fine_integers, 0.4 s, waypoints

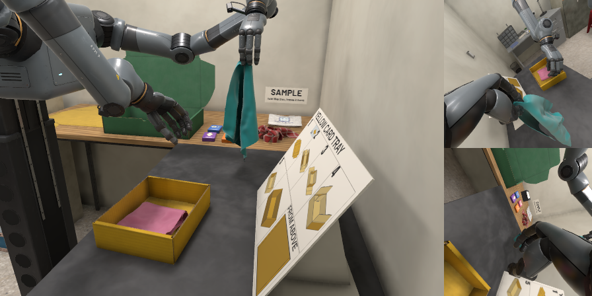R 438 -60 183, 55 1 -83, 5 100 4, 35, tips 17 21 124, 26 72 124, 6 73 125, -15 73 121. L 608 115 372, 0 -1 -100, 3 100 -1, 0, tips 17 -43 122, 24 -57 124, 6 -55 123, -13 -52 121. Base. Camera 680 -813 444, -14 92 -35, 99 16 1
43819,-6027,18325,859,25537,356,3546,1700,2060,12384,2585,7237,12436,560,7274,12505,-1491,7297,12089,60784,11529,37161,506,31364,-161,0,1688,-4257,12152,2444,-5740,12418,560,-5530,12296,-1305,-5242,12101,0,0,0

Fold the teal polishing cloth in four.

45544,-2784,18529,-893,23805,489,3548,1711,2054,12395,2569,7264,12439,560,7286,12530,-1526,7284,12091,60753,11497,37142,524,31290,-101,0,1920,-5528,11615,2348,-4770,12080,560,-5345,12191,-1322,-5326,12104,29,3,-1
